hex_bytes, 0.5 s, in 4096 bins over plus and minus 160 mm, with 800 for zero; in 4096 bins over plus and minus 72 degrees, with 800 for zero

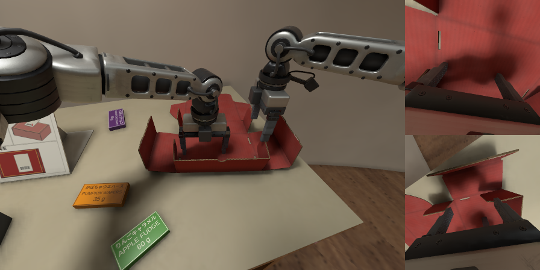R 165 290 367, -1 100 -1, 2 -1 -100, 94. L 6 364 339, 0 100 0, 100 0 3, 110. Base. Head -10 42. Camera 378, 0 67 75, 100 0 0

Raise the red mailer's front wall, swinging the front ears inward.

8057A75DA80080080013E8008008008008008000007FC8007FF800800
